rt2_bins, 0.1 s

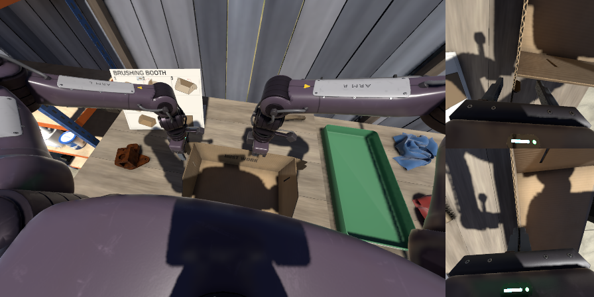R 422 -61 154, 0 0 -100, -100 -2 0, 2. L 406 239 100, 0 0 -100, -100 -8 0, 70. Base. Camera 120 14 679, 49 9 -87, 19 -98 0

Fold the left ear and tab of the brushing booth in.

0 128 128 128 128 128 128 254 123 124 128 128 128 134 23 128 128 128
